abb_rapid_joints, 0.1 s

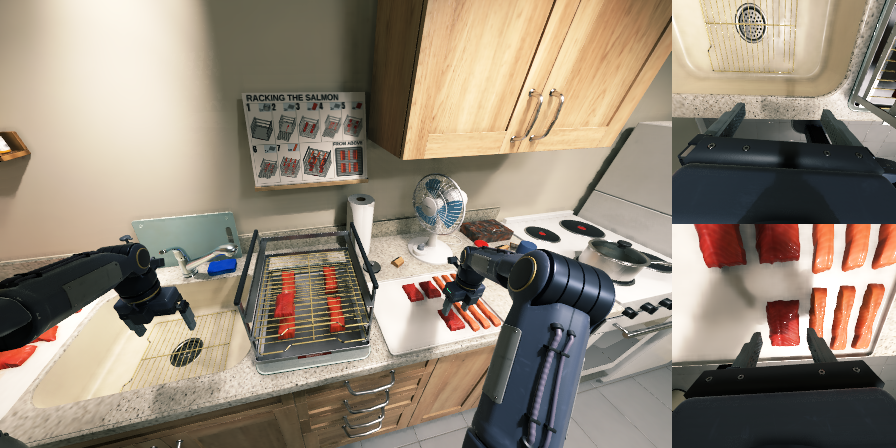R joints 23 37 -10 76 -13 58 -30, 490 -478 239, 0 0 -100, 9 -100 0, 64. L joints 14 20 1 88 -21 69 -6, 462 368 359, 0 0 -100, 0 -100 0, 110. Torso joints 582. Base. Head -8 32. Camera 62 -13 888, 84 -12 -53, -14 -99 0
T_ROB_R: MoveAbsJ [23.3,36.9,-9.8,76.0,-13.2,57.5,-29.7], vmax, fine, tool0;
T_ROB_R: g_MoveTo 63.7;
T_ROB_L: MoveAbsJ [14.1,19.5,0.9,87.7,-21.1,69.3,-6.2], vmax, fine, tool0;
T_ROB_L: g_MoveTo 110.0;
Set_torso [581.9];
Set_base [0.0,0.0,0.0];
Set_head [-7.9,32.1];

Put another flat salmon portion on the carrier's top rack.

T_ROB_R: MoveAbsJ [23.4,37.3,-9.8,76.2,-13.2,56.9,-29.6], vmax, fine, tool0;
Set_base [0.1,0.0,0.0];
